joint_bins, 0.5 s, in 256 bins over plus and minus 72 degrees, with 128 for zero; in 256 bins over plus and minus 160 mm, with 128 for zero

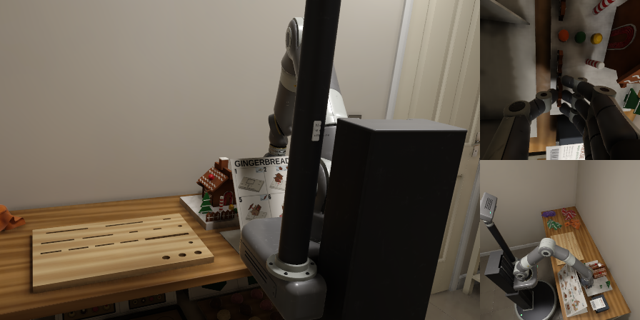R joints 6 34 -9 105 3 41 -41, 615 -120 82, 12 2 -99, 99 12 12, 3, tips 0 -15 176, 30 10 178, 0 11 179, -30 10 178. Torso joints 803. Base. Camera -630 497 594, 90 -36 -26, -35 -93 7

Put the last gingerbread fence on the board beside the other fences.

129 129 129 128 128 127 127 1 128 128 128 128 128 128 128 128 128 128 128 128 128 128 128 128
